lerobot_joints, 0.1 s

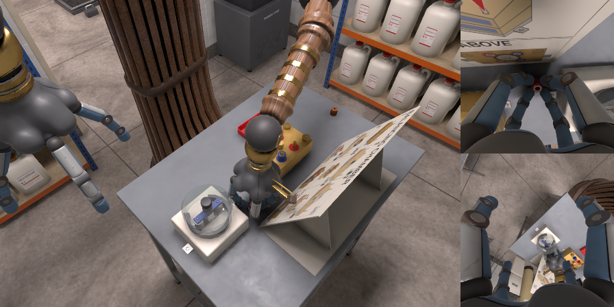R joints 107 106 -84 117 107 -88 -73, 412 -628 372, 0 0 -100, 10 99 0, 195, tips 0 -110 179, 109 0 179, 0 109 179, -109 0 179. L joints -16 80 -106 63 -89 66 27, 596 -322 25, -2 -8 -100, 62 -79 5, 25, tips 0 22 179, 23 0 179, 0 -22 179, -22 0 179. Torso joints 404. Base. Camera 868 -687 816, -43 46 -78, 76 65 -5
{"right_j1.pos": 107.0, "right_j2.pos": 106.4, "right_j3.pos": -83.9, "right_j4.pos": 117.4, "right_j5.pos": 107.1, "right_j6.pos": -87.7, "right_j7.pos": -73.1, "right_grip.pos": 100, "right_thumb_x.pos": 0.0, "right_thumb_y.pos": -109.6, "right_thumb_z.pos": 178.9, "right_index_x.pos": 109.4, "right_index_y.pos": 0.0, "right_index_z.pos": 179.0, "right_middle_x.pos": 0.0, "right_middle_y.pos": 109.4, "right_middle_z.pos": 179.0, "right_ring_x.pos": -109.4, "right_ring_y.pos": 0.0, "right_ring_z.pos": 179.0, "left_j1.pos": -15.8, "left_j2.pos": 80.3, "left_j3.pos": -106.5, "left_j4.pos": 62.7, "left_j5.pos": -89.0, "left_j6.pos": 66.2, "left_j7.pos": 27.3, "left_grip.pos": 13, "left_thumb_x.pos": 0.0, "left_thumb_y.pos": 22.0, "left_thumb_z.pos": 178.9, "left_index_x.pos": 22.9, "left_index_y.pos": 0.2, "left_index_z.pos": 179.1, "left_middle_x.pos": 0.1, "left_middle_y.pos": -22.3, "left_middle_z.pos": 179.1, "left_ring_x.pos": -22.5, "left_ring_y.pos": -0.3, "left_ring_z.pos": 178.7, "t1.pos": 404.2, "forward.pos": 0.0, "left.pos": 0.0, "turn_left.pos": 0.0}

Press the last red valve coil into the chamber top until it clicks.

{"right_j1.pos": 107.0, "right_j2.pos": 106.4, "right_j3.pos": -83.9, "right_j4.pos": 117.4, "right_j5.pos": 107.1, "right_j6.pos": -87.7, "right_j7.pos": -73.1, "right_grip.pos": 100, "right_thumb_x.pos": 0.0, "right_thumb_y.pos": -109.6, "right_thumb_z.pos": 178.9, "right_index_x.pos": 109.4, "right_index_y.pos": 0.0, "right_index_z.pos": 179.0, "right_middle_x.pos": 0.0, "right_middle_y.pos": 109.4, "right_middle_z.pos": 179.0, "right_ring_x.pos": -109.4, "right_ring_y.pos": 0.0, "right_ring_z.pos": 179.0, "left_j1.pos": -15.8, "left_j2.pos": 80.3, "left_j3.pos": -106.5, "left_j4.pos": 62.7, "left_j5.pos": -89.0, "left_j6.pos": 66.2, "left_j7.pos": 27.3, "left_grip.pos": 4, "left_thumb_x.pos": 0.0, "left_thumb_y.pos": 18.1, "left_thumb_z.pos": 178.9, "left_index_x.pos": 17.3, "left_index_y.pos": 0.2, "left_index_z.pos": 179.1, "left_middle_x.pos": 0.1, "left_middle_y.pos": -18.0, "left_middle_z.pos": 179.1, "left_ring_x.pos": -17.5, "left_ring_y.pos": -0.3, "left_ring_z.pos": 178.8, "t1.pos": 404.2, "forward.pos": 0.0, "left.pos": 0.0, "turn_left.pos": 0.0}
